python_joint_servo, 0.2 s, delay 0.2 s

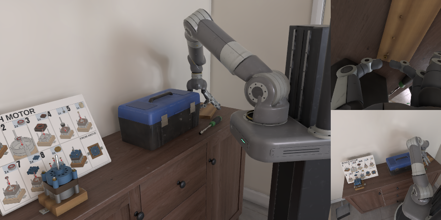R joints 51 53 -42 86 21 67 69, 188 -611 55, 0 1 -100, -98 19 0, 16, tips 0 -21 158, 30 123 159, 0 19 160, -30 122 159. Torso joints 723. Base. Camera 473 915 555, -7 -95 -31, -100 8 -3
arm.servo_j([0.889, 0.920, -0.733, 1.493, 0.360, 1.178, 1.203])
arm.gripper.move(0.016)
arm.move_thumb(0.000, -0.021, 0.158)
arm.move_index(0.030, 0.123, 0.159)
arm.move_middle(0.000, 0.019, 0.160)
arm.move_ring(-0.030, 0.122, 0.159)
torso.move(0.723)
base.move(0.000, 0.000, 0.000)

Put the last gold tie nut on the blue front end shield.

arm.servo_j([0.888, 0.925, -0.730, 1.500, 0.374, 1.157, 1.207])
arm.gripper.move(0.017)
arm.move_index(0.030, 0.126, 0.156)
arm.move_ring(-0.030, 0.125, 0.157)
